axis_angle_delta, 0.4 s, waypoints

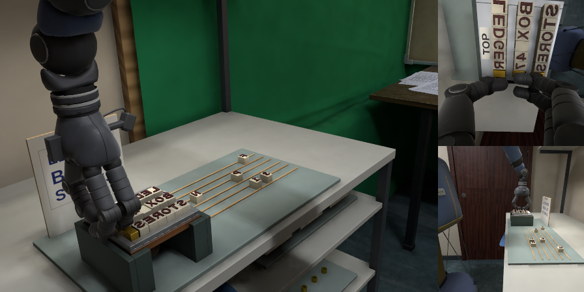R 658 139 95, -1 -2 -100, -99 -12 1, 8, tips 0 -17 159, 15 13 154, -15 15 161. Base. Camera 125 316 421, 74 -56 -37, -62 -79 -5

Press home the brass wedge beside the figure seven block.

position: 0.2 0.0 -0.7; rotation: 0.86 -0.26 0.44 1.0; gripper: 1.2; index: 0.0 0.6 1.2; middle: 0.0 0.0 0.0
base: 0.0 0.0 0.0
